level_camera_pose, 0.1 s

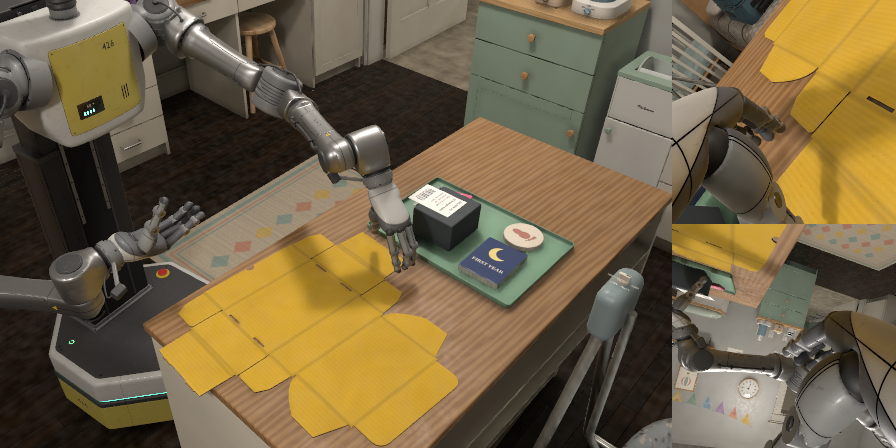R -313 773 1034, 68 -64 37, 28 69 67, 104, tips 9 -10 133, 25 112 135, 7 113 135, -11 113 131. L 103 933 1104, 3 99 12, -48 -9 87, 104, tips 9 10 133, 25 -112 135, 7 -113 135, -11 -113 131. Base. Camera 1822, -1 62 79, 100 1 0
R422693508568436537528569567104t500500500i500500500m500500500r500500500 L526733526503599512452491587104t500500500i500500500m500500500r500500500 B500500500

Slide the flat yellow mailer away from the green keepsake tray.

R422695506574434514528549583104 L526734526503599511452492587104
